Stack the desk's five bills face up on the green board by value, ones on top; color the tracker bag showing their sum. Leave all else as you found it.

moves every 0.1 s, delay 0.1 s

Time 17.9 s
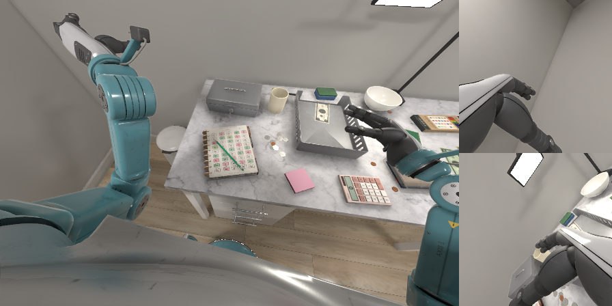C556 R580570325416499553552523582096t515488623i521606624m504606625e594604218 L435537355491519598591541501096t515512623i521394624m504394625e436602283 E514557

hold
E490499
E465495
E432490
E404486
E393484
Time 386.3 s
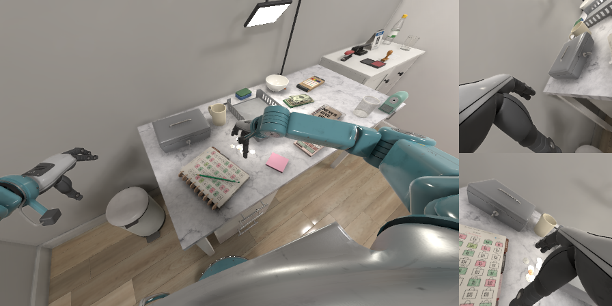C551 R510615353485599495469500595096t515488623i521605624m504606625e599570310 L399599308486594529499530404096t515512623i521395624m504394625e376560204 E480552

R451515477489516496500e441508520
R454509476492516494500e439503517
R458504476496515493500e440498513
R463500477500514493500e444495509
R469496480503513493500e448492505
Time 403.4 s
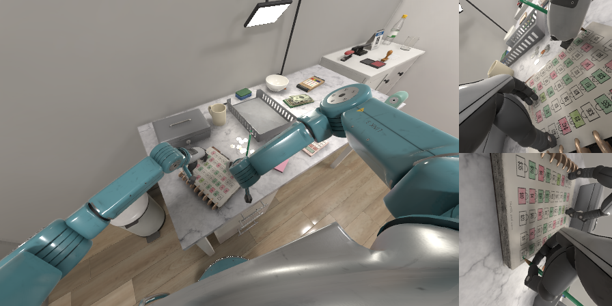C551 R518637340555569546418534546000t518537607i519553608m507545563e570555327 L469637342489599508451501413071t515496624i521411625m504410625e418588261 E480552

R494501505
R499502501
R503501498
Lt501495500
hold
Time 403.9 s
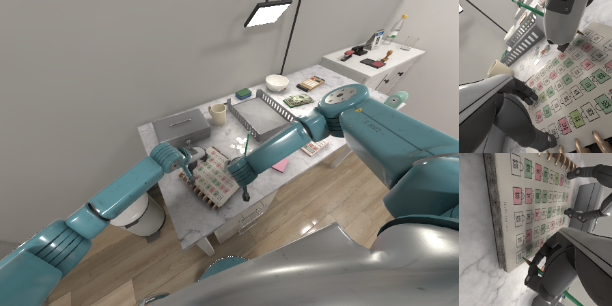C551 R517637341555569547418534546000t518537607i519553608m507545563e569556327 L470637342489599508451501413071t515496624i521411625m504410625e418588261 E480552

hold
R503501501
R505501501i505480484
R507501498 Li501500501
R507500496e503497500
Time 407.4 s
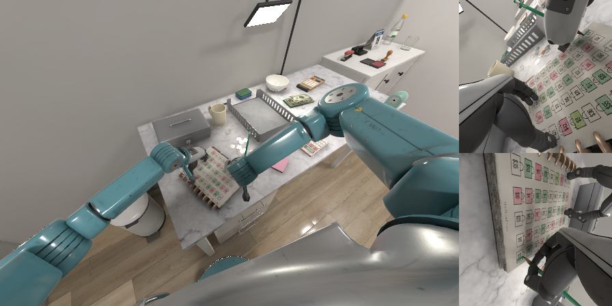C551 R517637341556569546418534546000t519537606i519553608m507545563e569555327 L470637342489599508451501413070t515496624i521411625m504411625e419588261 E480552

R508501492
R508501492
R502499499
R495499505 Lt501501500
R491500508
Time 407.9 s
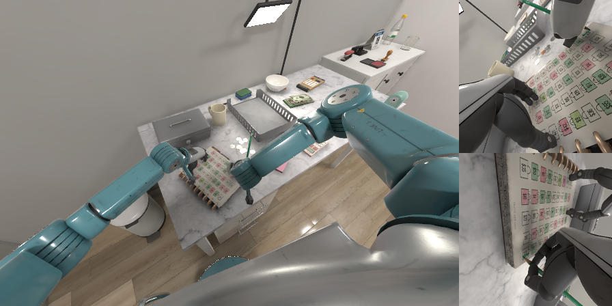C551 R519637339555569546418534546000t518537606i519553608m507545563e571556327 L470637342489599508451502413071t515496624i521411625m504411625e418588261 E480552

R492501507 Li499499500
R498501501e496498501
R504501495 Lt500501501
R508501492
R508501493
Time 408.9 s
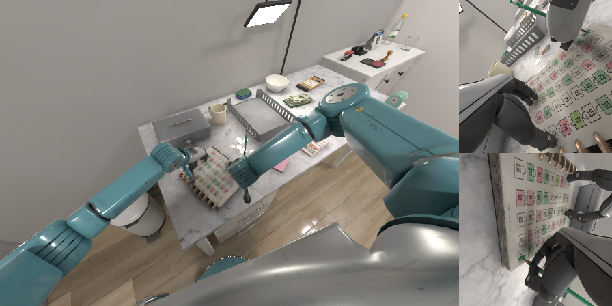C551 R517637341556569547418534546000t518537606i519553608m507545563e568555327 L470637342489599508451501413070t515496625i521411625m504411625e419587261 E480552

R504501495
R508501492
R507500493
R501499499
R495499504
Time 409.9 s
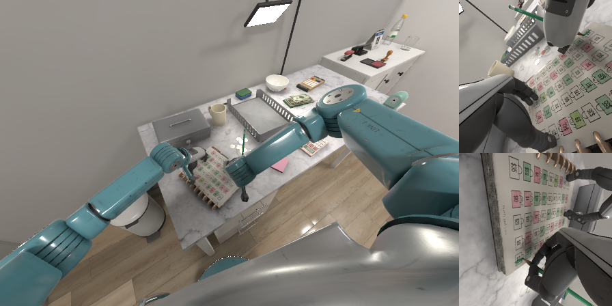C551 R516637341555569547418534546000t518537606i519553608m507545563e568556327 L470637342489599508451502413070t515496624i521411625m504411625e418588260 E480552

hold
hold
Li501500500
hold
hold
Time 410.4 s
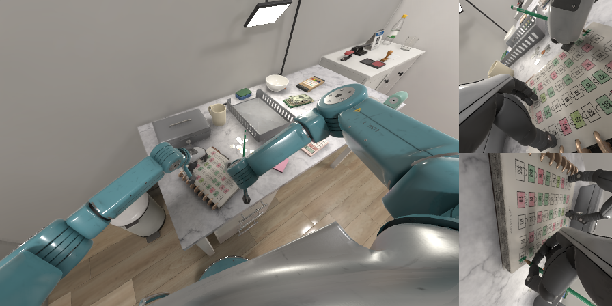C551 R517637339555569546418534546000t517537606i519553608m507545563e568556327 L470637342489599508451501413070t515496625i521411625m504411625e419588261 E480552

R503500497
R506500495 Lt500500499
R502499499t503519489i505479480
R495498504
R491499508
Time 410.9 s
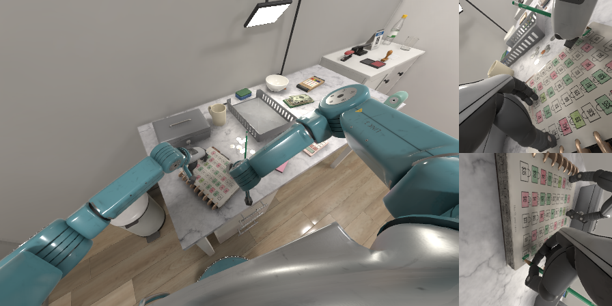C551 R518637338555569547418534546000t517537606i519553608m507545563e569556327 L470637342489599508451501413070t515496624i521411625m504411625e418588261 E480552

R492502507
R498502502
R504501496 Lt500499501
Li499500500
hold
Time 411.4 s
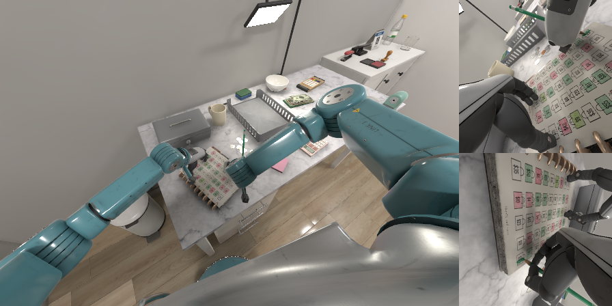C551 R517637340555569547418534546000t517537606i519553608m507545563e568556327 L470638342489599508451502413070t515496624i521411625m504411625e418588260 E480552

hold
R500500500
Li501500500
Lt501500500
R499501501
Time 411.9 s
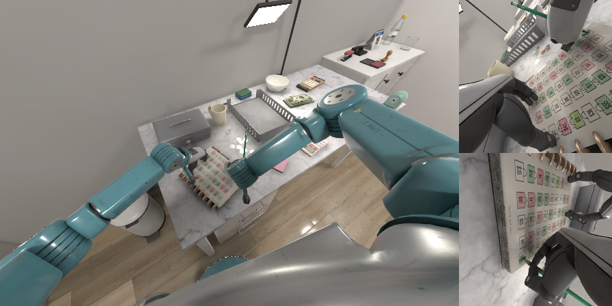C551 R517637339555569547418534546000t518537607i519553608m507545563e569556327 L470637342489599508451501413070t515496625i521411625m504411625e419588261 E480552

R496501504
R493501505
R498501501
R505501495
R509501492
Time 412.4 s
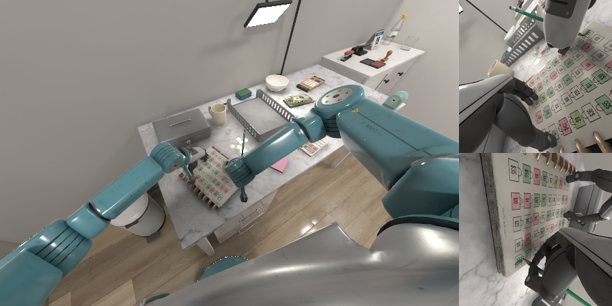C551 R515637341555569547418534546000t518537607i519553608m507545563e567556327 L470637342489599508451501413070t515496624i521411625m504411625e419588261 E480552

R507501493
R501500499e498497501
R495499504 Lt501499500
R491500508
R491501508
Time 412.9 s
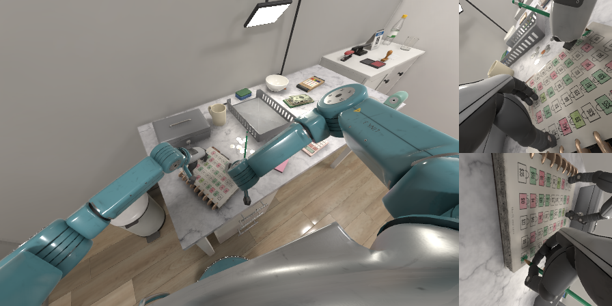C551 R517637339555569546418534546000t518537607i519553608m507545563e568556327 L470637342489599508451501413070t515496624i521411625m504411625e418588261 E480552

R498501502
R505501495 Li499500500
R509501492
R508501493
R501500499
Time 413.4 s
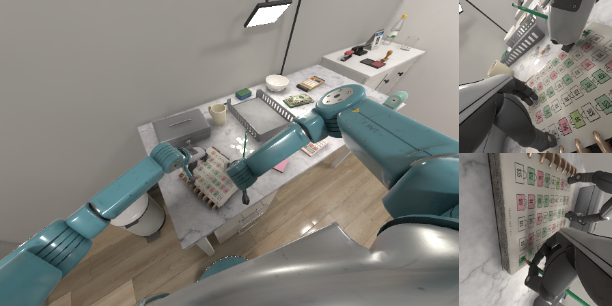C551 R517637339555569547418534546000t518537607i519553608m507545563e568556327 L470637342489599508451501413070t515496624i521410625m504411625e418588261 E480552

R494499504
R491500508 Li501500500
R492501507
R498501502
R505501496
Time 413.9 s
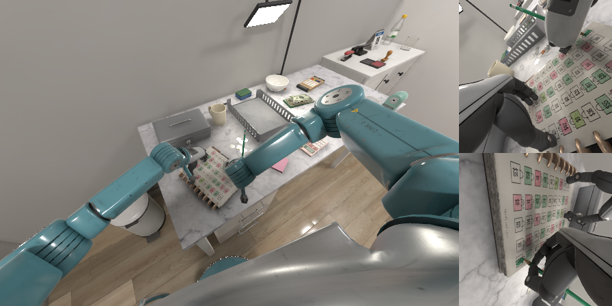C551 R515637340555569546418534546000t518537607i519553608m507545563e567556327 L470637342489599508451501413070t515496624i521410625m504411625e419588261 E480552

R509501492
R508501493 Li500501500
R501500499
R494499504 Lt500499501
R491500507
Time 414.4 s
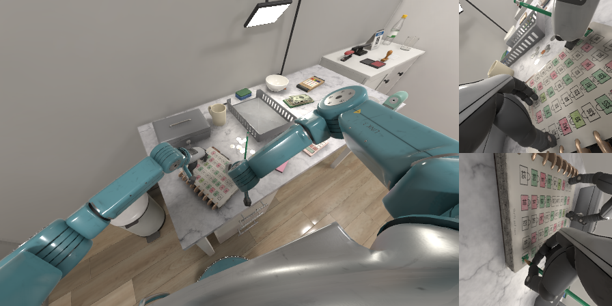C551 R517637338555569546418534546000t518537607i519553608m507545563e569557327 L469637342489599508451501413070t515496624i521411625m504411625e418588261 E480552

R492501507e491498501
R498502502
R504501496
R508501492
R508501493t503519490i505479479 Lt500500499
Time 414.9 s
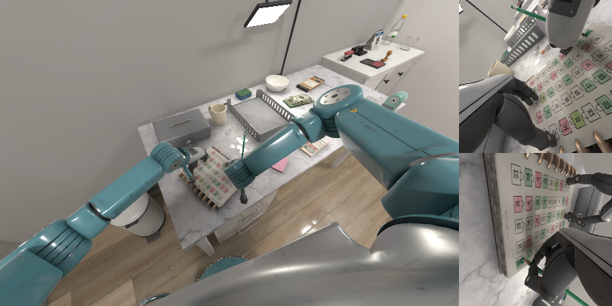C551 R515637339555569547418534546000t518537607i519553608m507545563e567556327 L470637342489599508451501413069t515495625i521411625m504411625e419588261 E480552

R502500499
R495499504
R491500507 Li500499500
R492501507 Lt501499500
R498501502
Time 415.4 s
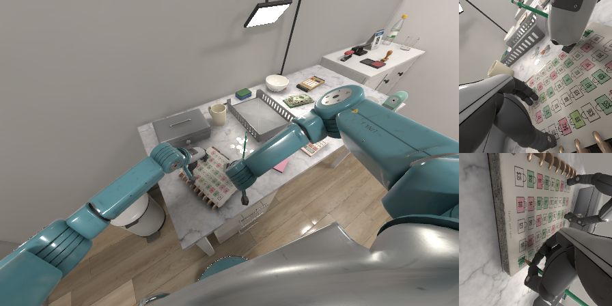C551 R515637339555569547418534546000t518537607i519553608m507545563e567556327 L470638342489599508451501413070t515496624i521411625m504411625e419588261 E480552

R504501496
R508501492
R508501493
R502500499
R495499505
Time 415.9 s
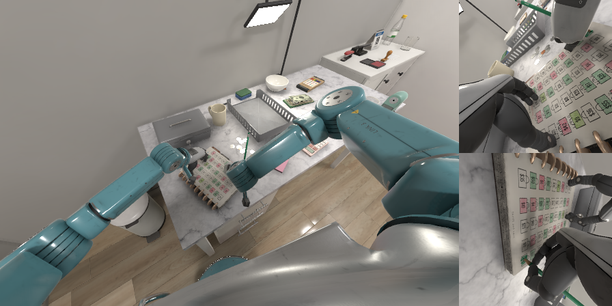C551 R517637337555569546418534546000t518537607i519553608m507545563e568557327 L470638342489599508451501413070t515496624i521411625m504411625e418588261 E480552

R491500508 Lt501499501i499499500
R492501507e491498502
R498502501
R504501496 Li500501500
R508501493
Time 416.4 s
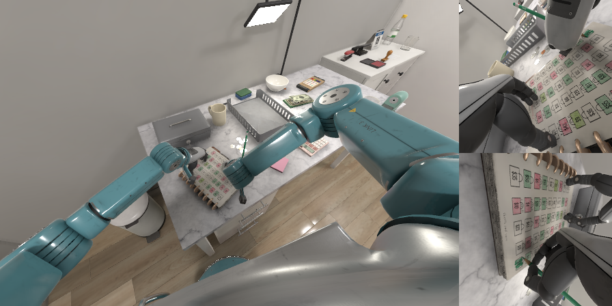C551 R515637339555569546418534546000t518537607i519552608m507545563e566556327 L470637342489599507451501413070t515496625i520410625m504411625e419587261 E480552

R508501493
R502499498
R495499504
R491500508
R492501507
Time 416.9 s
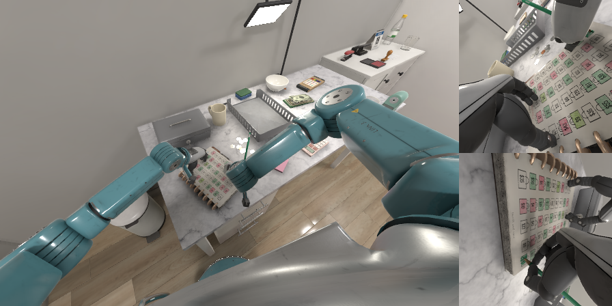C551 R516637337555569547418534546000t518537607i519553608m507545563e567556327 L470637342489599507451501413070t515496625i521411625m504411625e418587261 E480552

R498501502
R503501496
R504501496
R502501498 Lt500500499
hold
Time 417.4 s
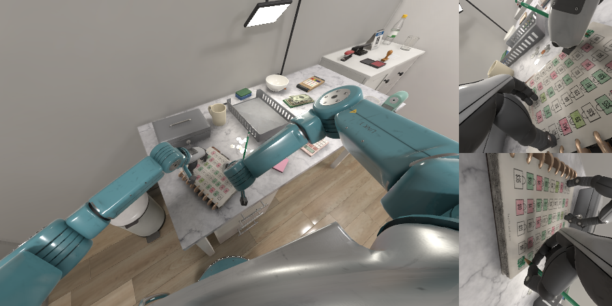C551 R515637338555569547418534546000t518537607i519553608m507545563e566557327 L470637342489599507451501413070t515496625i521411625m504411625e418587261 E480552

hold
R504501497 Li501500500
R506500495
R502499498
R495499504 Lt500499501
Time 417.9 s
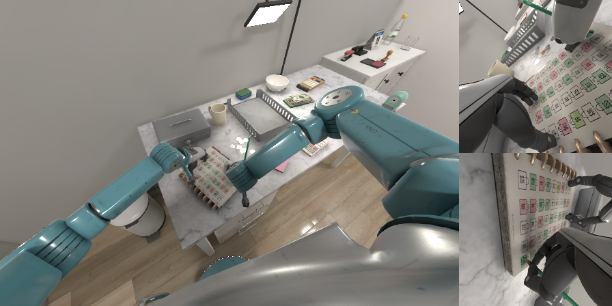C551 R517637337555569546418534546000t518537607i519553608m507545563e568557327 L470637342489599508451502413070t515496624i521411625m504411625e418588260 E480552

R491500508
R492501507
R498502502
R503501496e500498500
R505501496
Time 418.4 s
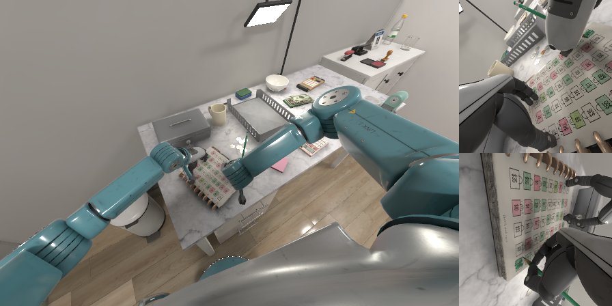C551 R514637339555569547418534546000t519537607i519553608m507545563e566557327 L470637342489599508451501413070t515496624i521411625m504411625e418588261 E480552

hold
hold
hold
R500501501
R502501502
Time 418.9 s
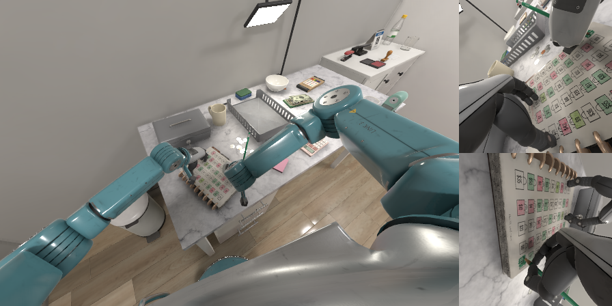C551 R515637338555569546418534546000t519537607i519553608m507545563e566556327 L470637342489599508451501413070t515496624i521411625m504411625e419588261 E480552

R504501499
R506500496 Lt501500500
R502499499
R496499505
R492500508
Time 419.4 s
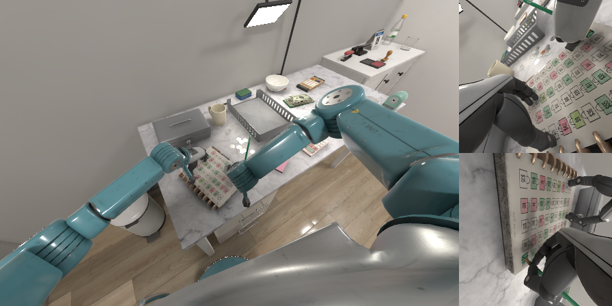C551 R517637337555569546418534546000t519537607i519553608m507545563e568556327 L470637342489599508451501413070t515496624i521411625m504411625e418588261 E480552

R493501507 Lt501499500i499500500
R498501502
R504501497
R508501494
R508501494
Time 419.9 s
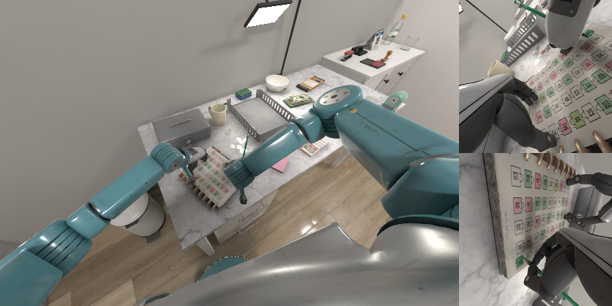C551 R515637339555569547418534546000t519537607i519553608m507545563e567556327 L470638342489599508451501413070t515496624i521411625m504411625e419588261 E480552

R502500499 Li501500500
R496499504
R492500508
R493501508
R499502502
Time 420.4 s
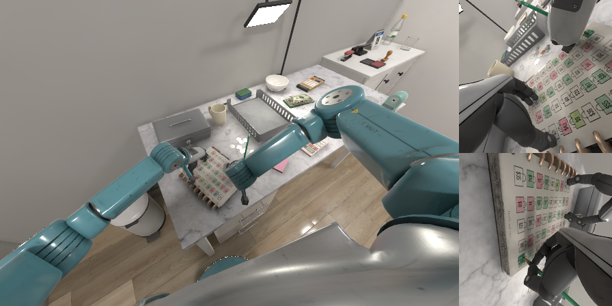C551 R515637339555569547418534546000t519537607i519553608m507545563e567557327 L470637342489599508451501413070t515496624i521411625m504411625e419588261 E480552

R505501496e501498500
R508501493
R508500494
R502500499
R496499505
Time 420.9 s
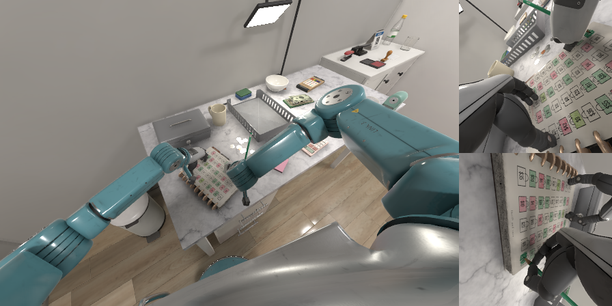C551 R517637338555569546418534546000t519537607i519553608m507545563e568556327 L469638342489599508451501413070t515496624i521411625m504411625e419588261 E480552

R492500508 Lt501499501
R493501507
R499501502
R505501496
R508501494
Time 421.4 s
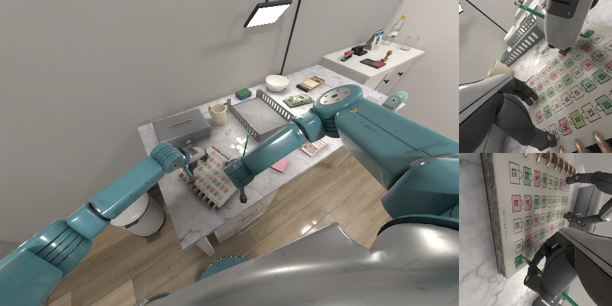C551 R515637340555569546418534546000t519537607i519553608m507545563e567556327 L470638342489599508451501413070t515496625i521411625m504411625e419588261 E480552

R507501494
R502500499 Lt501500500
R496499504
R492500508 Lt501500499
R492501508
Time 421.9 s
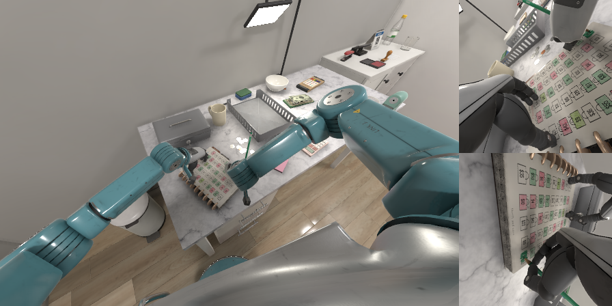C551 R517637339555569546418534546000t519537607i519553608m507545563e568556327 L470638342489599508451501413070t515496625i521411625m504411625e419588261 E480552

R498501502
R505501496
Li499500500
hold
hold
